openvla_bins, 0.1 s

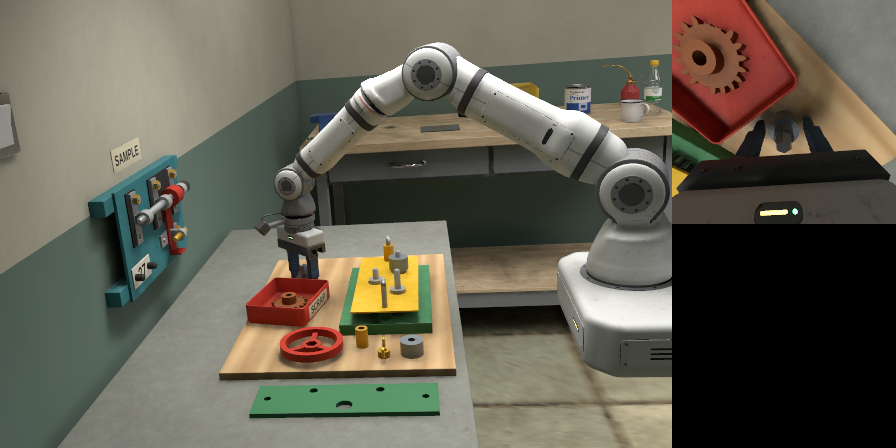R -67 124 1544, 9 95 29, -63 -17 76, 54. Base. Camera 589, -8 -95 -29

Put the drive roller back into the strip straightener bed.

128 128 128 128 128 128 33 128 128 128
